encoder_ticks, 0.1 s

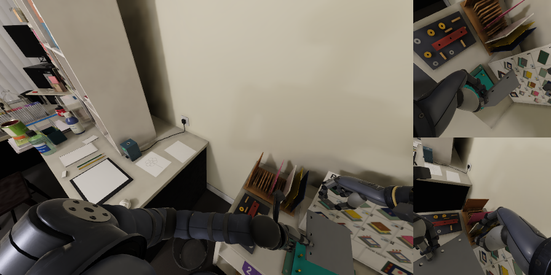R joints 104 66 -114 112 102 -37 0, 501 -202 298, -8 18 -98, 74 67 6, 17, tips 15 31 125, 23 63 126, 6 62 125, -10 41 66, -21 40 59. L joints 24 7 -65 112 13 -73 156, 392 -181 196, 17 -95 -27, -43 -32 84, 0, tips 16 -38 124, 23 -54 125, 7 -52 125, -10 -43 56, -22 -42 51. Torso joints 797. Base. Camera 125 41 739, 67 37 -64, 48 -88 0
3227,2796,755,3323,3213,1632,2045,17,15,31,125,23,63,126,6,62,125,-10,41,66,-21,40,59,2319,2125,1310,3324,2195,1219,3825,0,16,-38,124,23,-54,125,7,-52,125,-10,-43,56,-22,-42,51,797,0,0,2048

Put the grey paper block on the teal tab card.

3190,2774,750,3305,3215,1651,1960,17,15,31,125,23,63,126,6,62,125,-10,41,66,-21,40,60,2317,2151,1333,3267,2332,1330,3768,0,16,-60,114,21,-44,121,5,-43,120,-11,-42,56,-22,-42,51,798,0,0,2048
